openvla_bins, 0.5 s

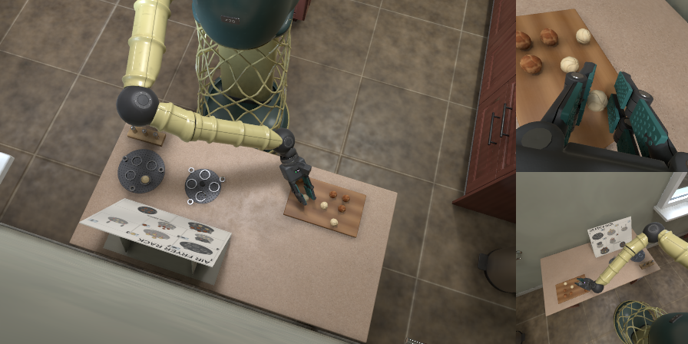R 172 87 1421, 39 83 39, -85 49 -19, 27. Camera 1442, 3 -32 -95

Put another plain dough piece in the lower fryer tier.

71 113 107 128 132 139 59
